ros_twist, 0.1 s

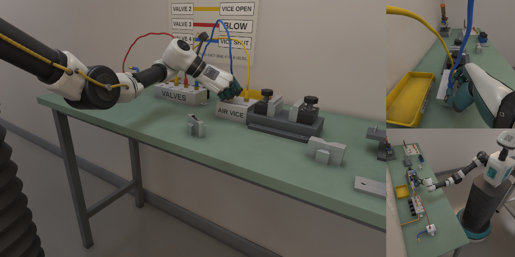R 631 -510 927, 56 -31 -77, -43 -90 5, 3, tips 19 34 107, 18 58 109, 6 46 62, -10 43 56, -22 42 51. Base. Camera -199 -662 1181, 86 30 -41, 33 -94 0

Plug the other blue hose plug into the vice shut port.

twist: {linear: {x: 0.000, y: 0.000, z: 0.000}, angular: {x: 0.00, y: 0.00, z: 0.00}}
gripper: {position: 0.000}
thumb: {thumb_x: -0.006, thumb_y: -0.036, thumb_z: 0.031}
index: {index_x: -0.011, index_y: 0.039, index_z: 0.036}
middle: {middle_x: 0.000, middle_y: 0.000, middle_z: 0.000}
ring: {ring_x: 0.000, ring_y: 0.000, ring_z: 0.000}
little: {little_x: 0.000, little_y: 0.000, little_z: 0.000}
cmd_vel: {linear: {x: 0.000, y: 0.000}, angular: {z: 0.00}}
